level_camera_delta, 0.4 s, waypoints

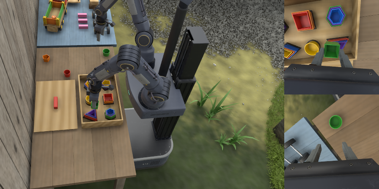R -101 1308 1489, 0 100 0, -31 0 -95, 59. L -83 1318 934, -1 100 0, -3 0 -100, 42. Base. Camera 1439, 11 79 61, 99 -14 0

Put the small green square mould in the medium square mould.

R500500500 L566513592501478500497 B500500500
